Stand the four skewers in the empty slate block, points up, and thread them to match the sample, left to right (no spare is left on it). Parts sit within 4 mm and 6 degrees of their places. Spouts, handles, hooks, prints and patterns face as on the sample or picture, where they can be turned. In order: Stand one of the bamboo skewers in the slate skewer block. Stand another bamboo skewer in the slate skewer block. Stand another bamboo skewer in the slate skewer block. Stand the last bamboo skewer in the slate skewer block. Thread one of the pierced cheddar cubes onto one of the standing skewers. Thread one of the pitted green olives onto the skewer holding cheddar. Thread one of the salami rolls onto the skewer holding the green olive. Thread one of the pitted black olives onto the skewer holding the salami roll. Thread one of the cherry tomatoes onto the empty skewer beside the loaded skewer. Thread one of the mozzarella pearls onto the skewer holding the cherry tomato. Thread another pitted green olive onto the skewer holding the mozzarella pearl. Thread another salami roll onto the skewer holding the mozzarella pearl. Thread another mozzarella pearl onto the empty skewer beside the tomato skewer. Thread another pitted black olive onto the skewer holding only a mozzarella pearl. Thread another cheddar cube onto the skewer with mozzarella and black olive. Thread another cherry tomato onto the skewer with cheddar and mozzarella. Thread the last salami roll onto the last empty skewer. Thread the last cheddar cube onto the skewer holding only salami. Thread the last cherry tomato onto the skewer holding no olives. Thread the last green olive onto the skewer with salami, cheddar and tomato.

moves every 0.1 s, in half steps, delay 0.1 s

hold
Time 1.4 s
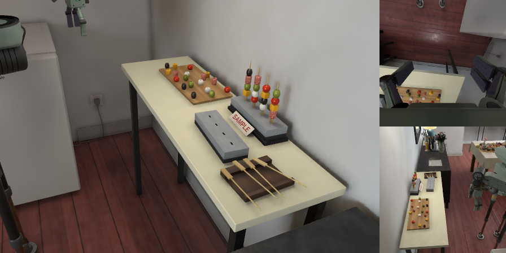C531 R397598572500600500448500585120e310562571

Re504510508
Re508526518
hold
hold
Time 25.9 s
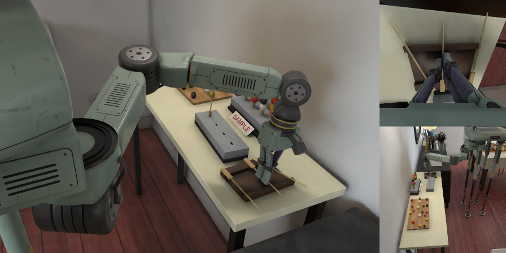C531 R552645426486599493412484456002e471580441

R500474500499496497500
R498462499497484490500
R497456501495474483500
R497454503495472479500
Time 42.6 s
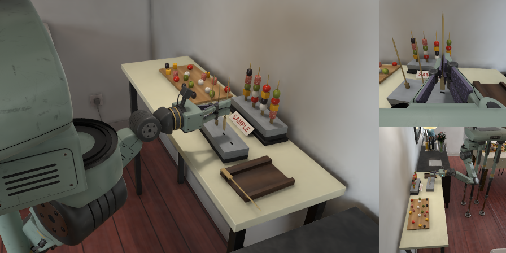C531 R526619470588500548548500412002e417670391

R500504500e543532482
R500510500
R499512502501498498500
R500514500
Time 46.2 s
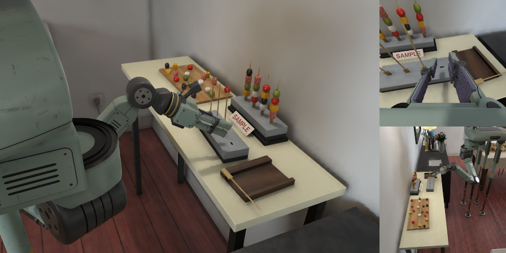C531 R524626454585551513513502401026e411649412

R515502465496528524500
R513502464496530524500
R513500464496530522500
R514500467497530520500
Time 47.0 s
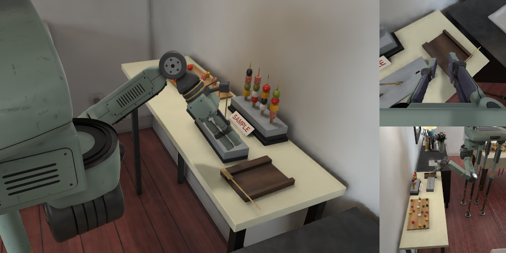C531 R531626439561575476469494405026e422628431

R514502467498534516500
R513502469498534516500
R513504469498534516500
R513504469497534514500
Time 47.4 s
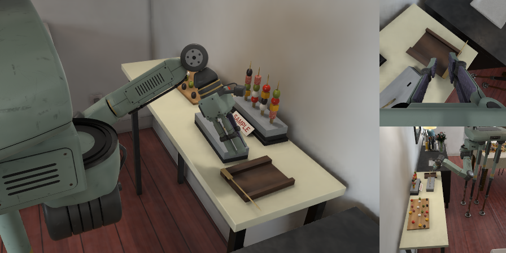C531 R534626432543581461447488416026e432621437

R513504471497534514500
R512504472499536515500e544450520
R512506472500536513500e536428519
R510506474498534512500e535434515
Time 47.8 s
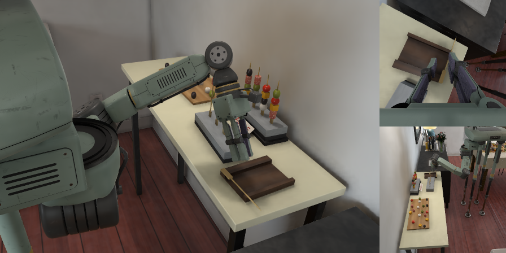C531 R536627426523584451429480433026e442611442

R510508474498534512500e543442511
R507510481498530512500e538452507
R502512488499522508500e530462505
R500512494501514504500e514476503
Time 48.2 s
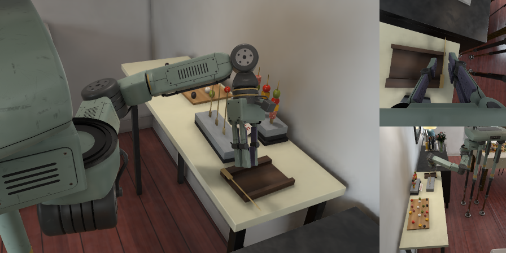C531 R538629421503584446417472452026e450600443

Re506480500
R501504498499502502500
hold
hold
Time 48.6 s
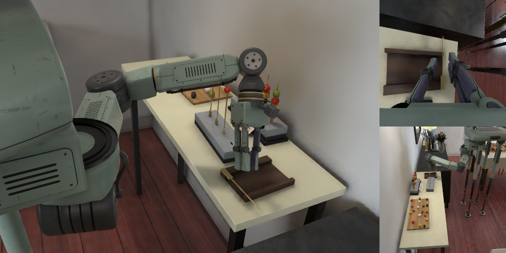C531 R538631420499584446415470456026e451598444

hold
hold
hold
R498504499506502502491
R496508499511504504500
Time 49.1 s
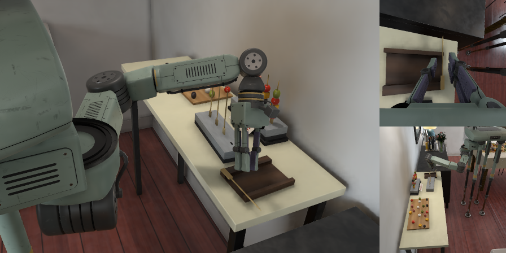C531 R538631420498585447415471456026e451597444

R497514497520508509500e517468500
R498518495525510513500e522444497
R496520494529510515500e525432494
R494520494529510515500e528442493
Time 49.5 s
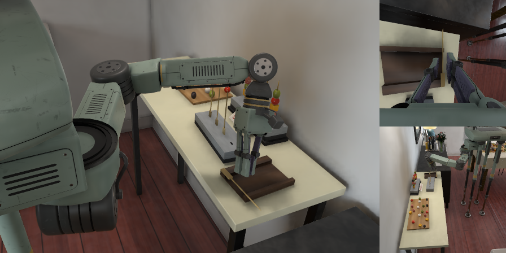C531 R537635419487592463415471456017e455587443

R494522494531510515500
R496526494529508515500
R494528494522508510500
R491530495514506507500
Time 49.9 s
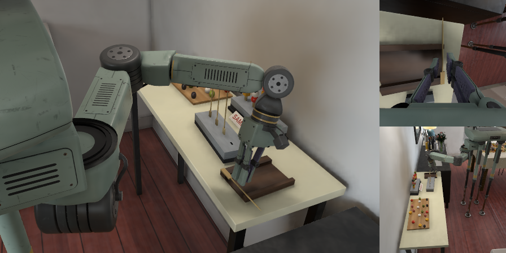C531 R536640418476596483415471456017e461580442

R493526495508502503500
R495520496
R496510499500500500500
hold
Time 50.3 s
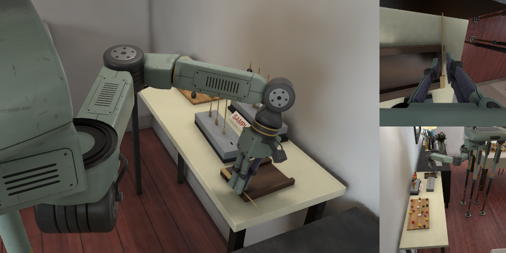C531 R535645417474596487415471456017e462581442

hold
R500500500500500500483
hold
hold
hold
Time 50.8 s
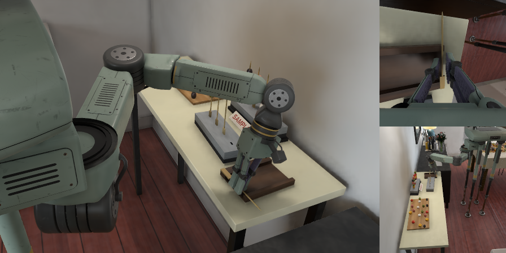C531 R535645417474596487415471456006e462581442

hold
hold
hold
hold
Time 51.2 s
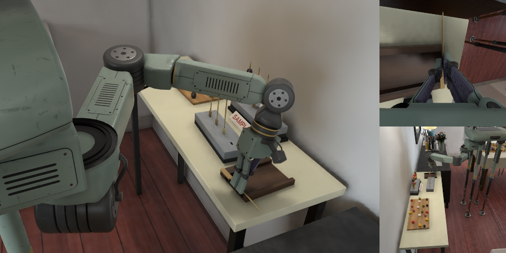C531 R535645417474596487415471456002e462581442

hold
hold
R500488500501498498500
R500474500499496496500
R500460500497486490500
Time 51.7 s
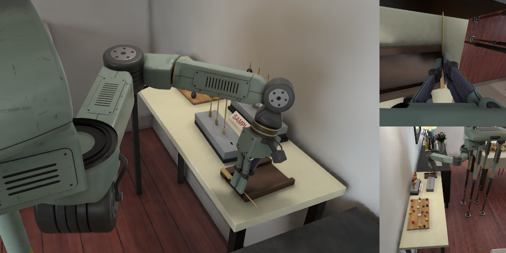C531 R535643417475596487415472455002e461580442

R497454501495476483500
R497454503495472479500
R497456508495472479500
R498462512495472479500
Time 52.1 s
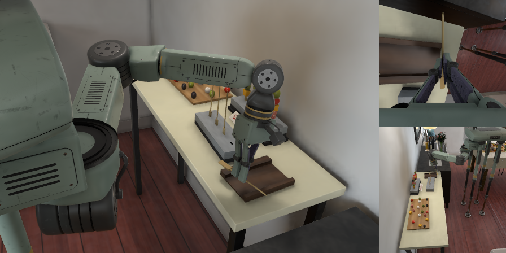C531 R534633417490598481421481442002e449578441

R497472514493472478500
R498478518494472476500
R497480520496472477500
R496480524496472475500
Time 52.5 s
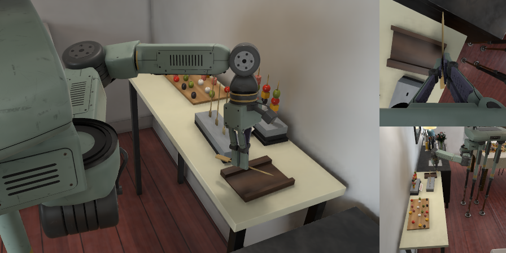C531 R534627421511597477433491427002e436580439

R495484526496474475500
R496486528496474475500
R499486527497476473500
R498488529497476473500
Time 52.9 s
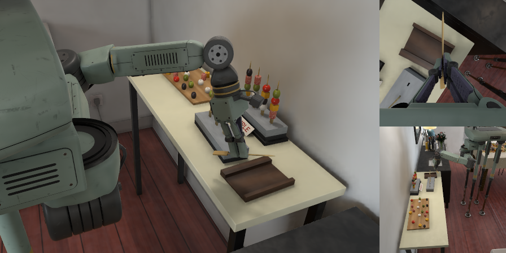C531 R533624427533592479448500415002e422586436

R495490530495476473500
R497490533496478471500
R497488531496480471500
R497488533496480469500
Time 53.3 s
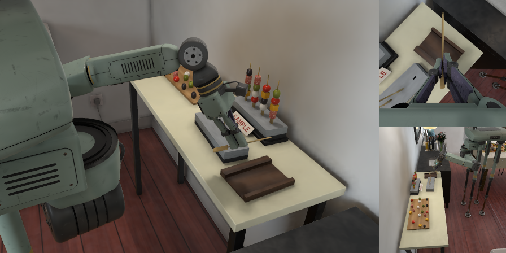C531 R532621433555582484464507407002e411596431

R497490531496480469500
R497490533495482468500
R497488533495484468500
R496488535495484466500
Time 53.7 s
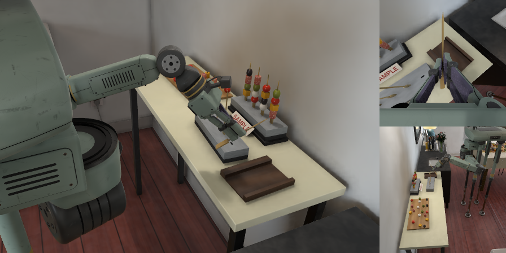C531 R531619440574567491479510403002e402609424

R496488535495486466500
R498490533495488466500
R498492533493488466500
R498492533493490466500
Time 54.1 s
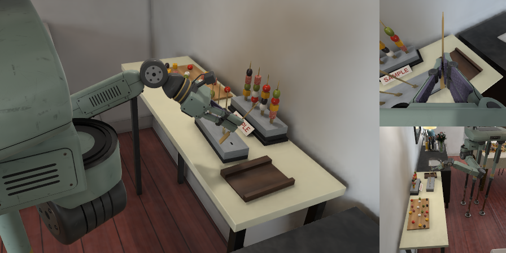C531 R531616447589546497491510401002e399625417

R497492531493490466500
R497496531493492466500
R499498527493492466500
R501504526491492467500
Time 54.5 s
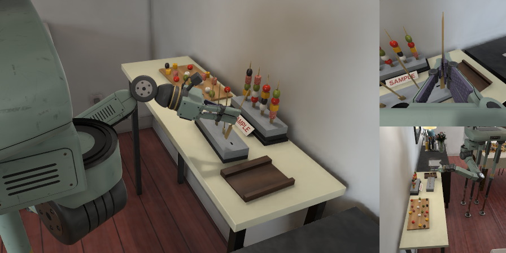C531 R530615454598522501500506400002e402643409

R500510523492494469500
R501514515496496477500
R500518506497498486500
R500512500
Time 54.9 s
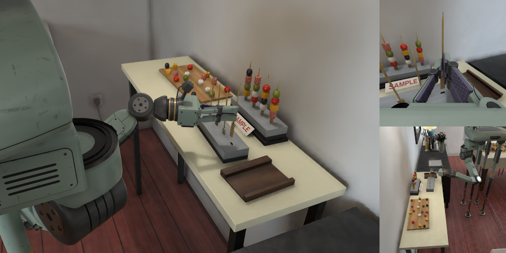C531 R530617458600502505505501400002e408657402

R500508500
R500502500500500500500
hold
R500500500
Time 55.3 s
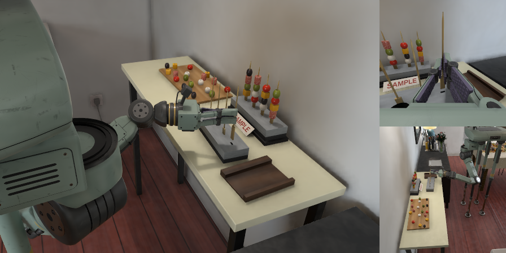C531 R530619458600500505505500400002e409658401

hold
hold
R498498499
R497496497
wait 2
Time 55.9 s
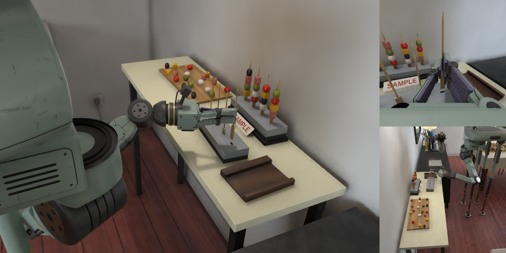C531 R530618458600500505505500400002e408658400

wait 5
R500506500
R502512501499500502500
R502514501
R502514501
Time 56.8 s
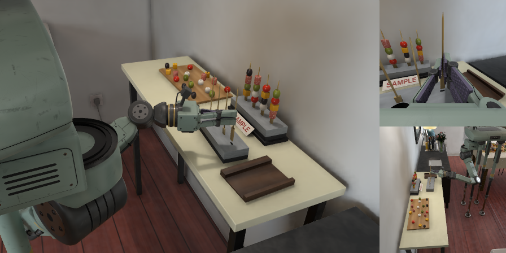C531 R530620458600501505505500400002e408658400

R502514501
R502514501
R500516500
R499518502
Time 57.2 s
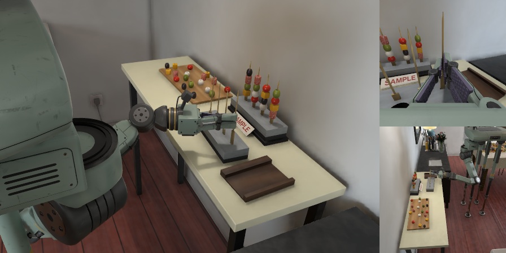C531 R530623458600501505505500400002e409660399

R499520502
R500522500
R500518500
R500512500500500500511
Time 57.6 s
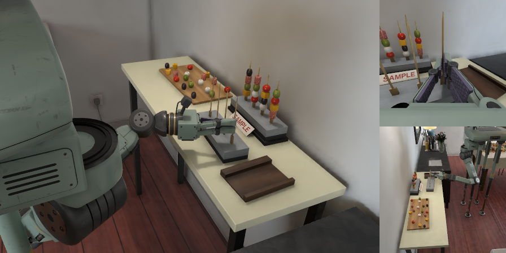C531 R530628458600501505505500400002e410663396

R500506500
hold
hold
hold
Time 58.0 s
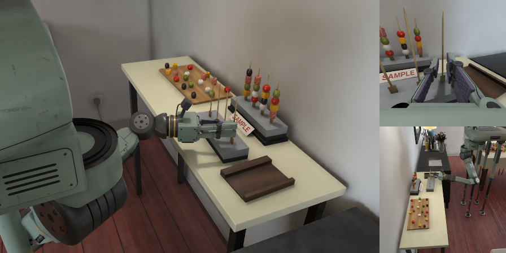C531 R530628458600501505505500400017e411663396

hold
hold
hold
hold
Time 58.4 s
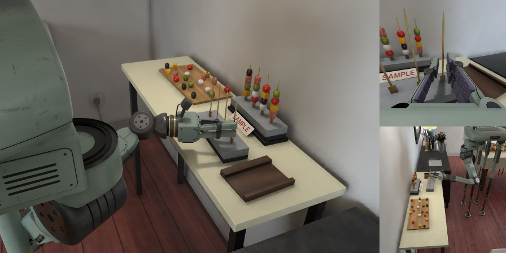C531 R530628458600501505505500400017e411663396

hold
hold
hold
hold
R490496498501500504500
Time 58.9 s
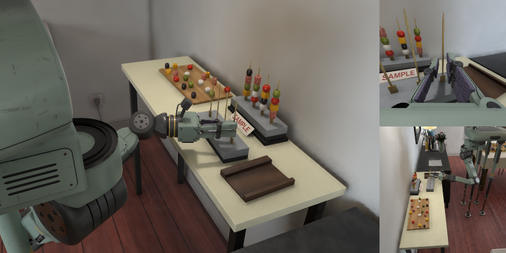C531 R530628458600501505505500400017e411663396

R477490498500500506500
R464474500500500513500
R458460499499502519500
R467438498500506523500
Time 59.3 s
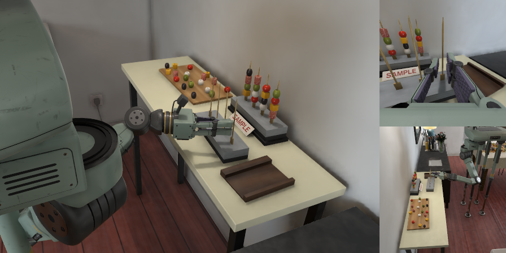C531 R525625458600508505505500400017e403655398

R477418498499508525500
R492406499501508528500
R503404499501510528500
R523414496500510530500
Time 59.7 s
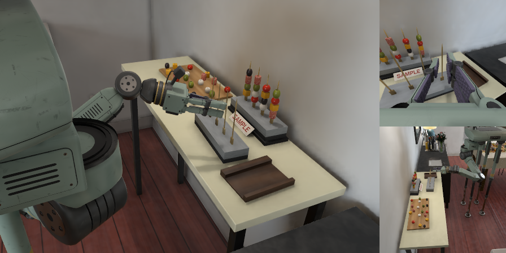C531 R521607458596528499499500400017e397629414

R543428492501510532500e525360571
R568448489503510533500e548362568
R583468488504508531500e569382563
R595484485504508529500e586396557
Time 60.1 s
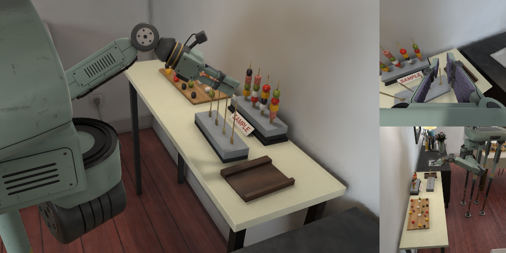C531 R532593456586550493491500400017e408600429

R597496484503506527500
R593496485504506525500
R579498488503506520500
R558500491503504514500
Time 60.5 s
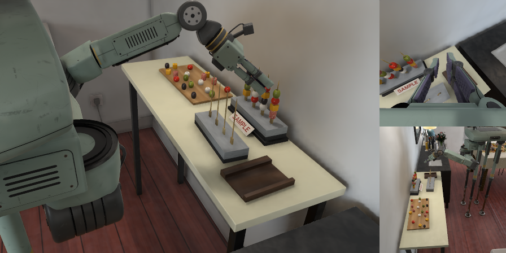C531 R552591453574567489486500401017e428583437

R537502497503500510500
R515500499
R504498499500500500500
hold
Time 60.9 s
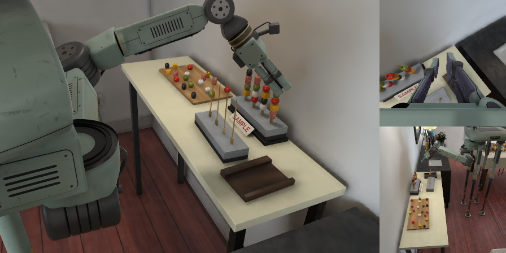C531 R559591452570571490485500401017e434579438

hold
hold
hold
B502503502
B505508506
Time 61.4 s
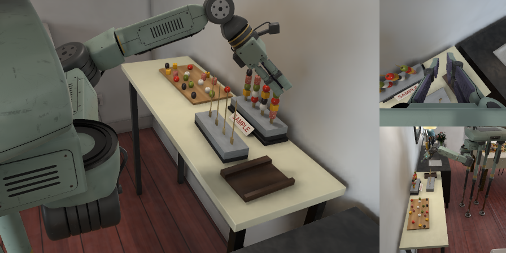C531 R558591452570571489485500401017e433580439

R499502502 B508513510
B512518514
B515523518
B518528522
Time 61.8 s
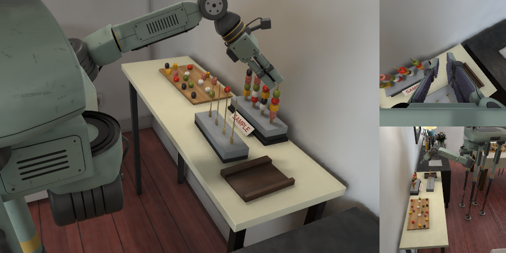C531 R554591467570571492489500401017e429580449

B520532525
B522535527
B524539530
B525541531
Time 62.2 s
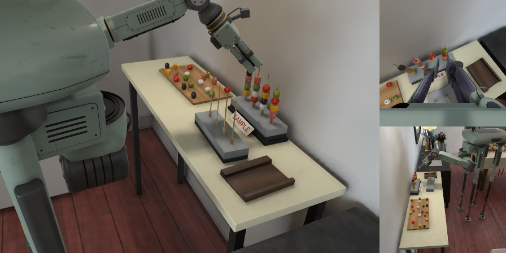C531 R543591496571571498497500400017e421580467

B527543533
B527542533
B527544535
B527544534
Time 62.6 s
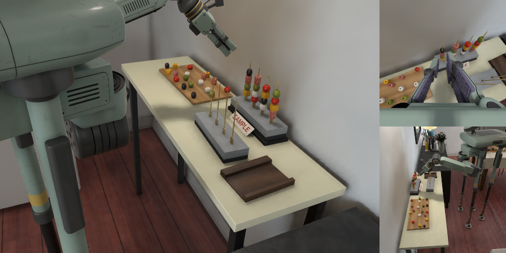C531 R527591531570571505507500400017e408580490

B526542532
B525540531
B524539530
B522535527
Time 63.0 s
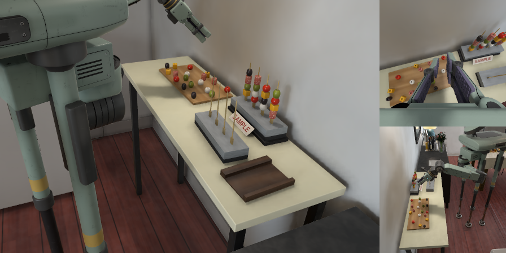C531 R508592562570571511516500401017e393580510

B520532525
B517528522
B514523518
B512518514
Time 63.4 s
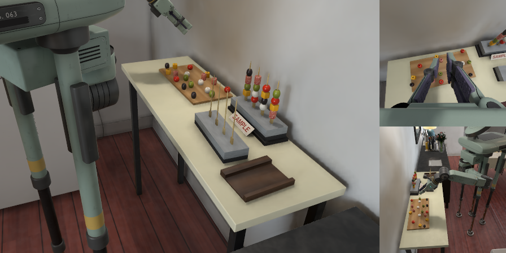C531 R493591583569571516523500403017e382580523

B509513510
B505507506
hold
hold
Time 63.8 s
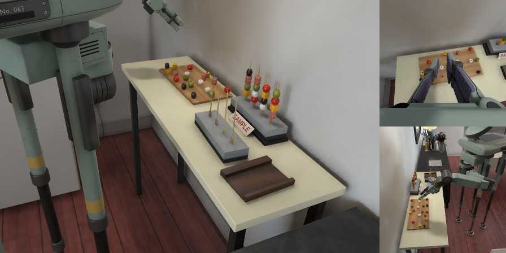C531 R488591589569571518525500403017e378580527

hold
hold
R497508503498502506514
R496518505498506512500
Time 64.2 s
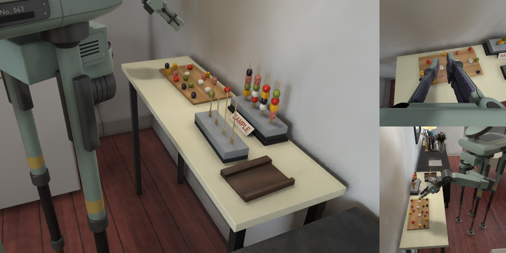C531 R488592589567572517524500403017e379580527

R494536511497512520500
R488550515494516528500
R488554517495518532500
R488554517497518533500
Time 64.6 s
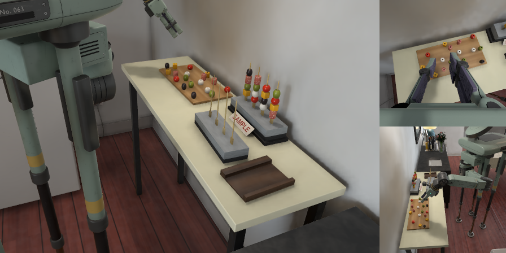C531 R486601592554584507513500401031e386577532

R488554517497518533500
R488556517498518533500
R488556517500520534500
R488556515501520532500
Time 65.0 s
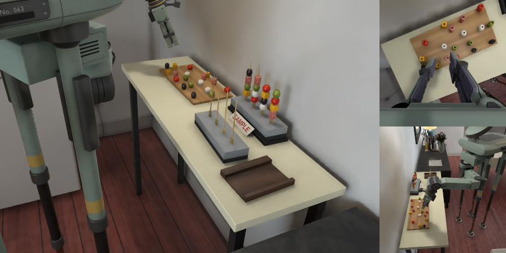C531 R483613595533595499499500400031e397575537

R488556515503518533500
R488560515505518534500
R488562515505516532500
R489564513505514527500
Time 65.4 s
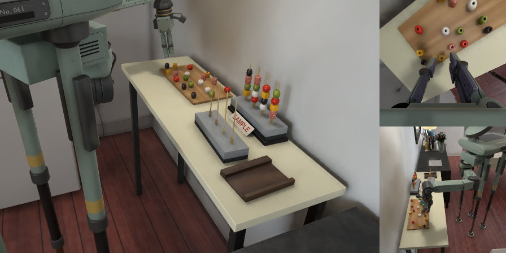C531 R480627599509600499485500401031e407575541

R495552509503510516500
R497536503501506509500
R500518500
R500508500
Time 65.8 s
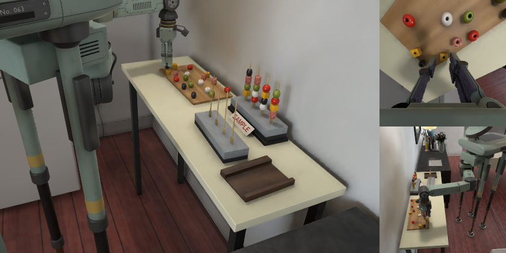C531 R480635600500600499480500402031e410577543

R500504500
hold
hold
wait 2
R499508497502502501500
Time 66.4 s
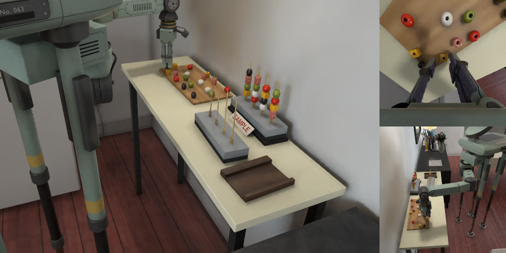C531 R480635600500600500480500402031e409577543

R499518497
R499530497
R501534496
R501528498
